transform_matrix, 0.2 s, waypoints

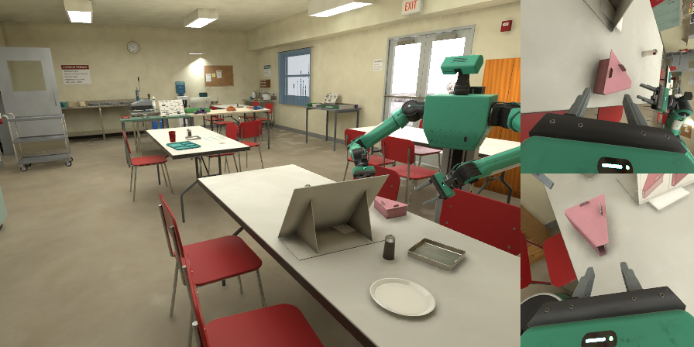R 647 -233 829, 45 54 -71, 77 -64 0, 50. L 718 55 870, 18 -76 -62, -27 -64 72, 62. Base. Camera 2226 510 1394, -69 -67 -27, -69 72 -2
right matrix: 0.457 0.767 0.452 0.647 0.541 -0.642 0.543 -0.233 0.706 -0.003 -0.708 0.829; gripper: 0.050
left matrix: 0.946 -0.268 0.184 0.718 -0.034 -0.644 -0.764 0.055 0.323 0.717 -0.618 0.870; gripper: 0.062
base: 0.000 0.000 0.000

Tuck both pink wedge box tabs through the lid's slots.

done
